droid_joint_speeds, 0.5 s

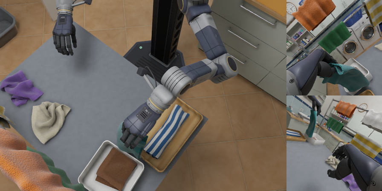R joints 67 92 -99 120 45 -20 54, 492 -102 192, 35 37 -86, 74 46 50, 50, tips 15 14 124, 21 79 126, 4 80 126, -12 80 121, -27 82 110. L joints 55 81 -50 78 64 -67 4, 648 343 309, 37 -5 -93, -92 14 -37, 1, tips 13 -43 123, 22 -55 127, 4 -63 126, -12 -72 121, -27 -77 109. Torso joints 542. Base. Camera 766 494 1099, -30 -23 -93, -61 79 0

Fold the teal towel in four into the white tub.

[0.00, 0.00, 0.00, 0.00, 0.00, 0.00, 0.00, 0.48, 0.000, 0.000, 0.000, 0.000, 0.000, 0.000, 0.000, 0.000, 0.000, 0.000, 0.000, 0.000, 0.000, 0.000, 0.000, -0.02, -0.03, -0.01, -0.03, -0.02, 0.04, -0.02, 1.00, 0.000, 0.000, 0.000, 0.000, 0.000, 0.000, 0.000, 0.000, 0.000, 0.000, 0.000, 0.000, 0.000, 0.000, 0.000, 0.000, 0.000, 0.000, 0.000]
